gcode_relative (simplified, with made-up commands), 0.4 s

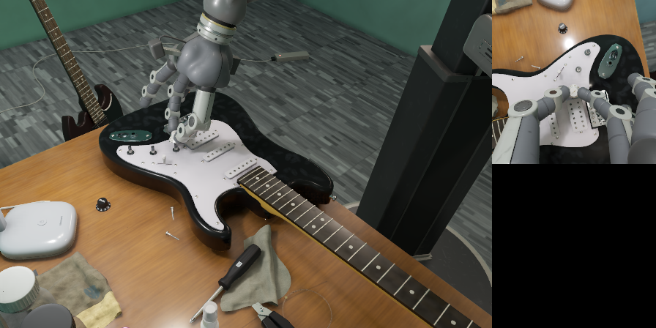R -4 -642 850, 16 -35 -92, -95 -31 -4, 11, tips 0 -19 176, 30 95 176, 0 16 178, -30 95 175. Camera 615 -667 1345, -71 18 -68, 17 98 8

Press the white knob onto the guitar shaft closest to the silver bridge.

G91 G1 X1.3 Y-1.7 Z-12.4 A0.0 B0.0 C0.0 S0.0
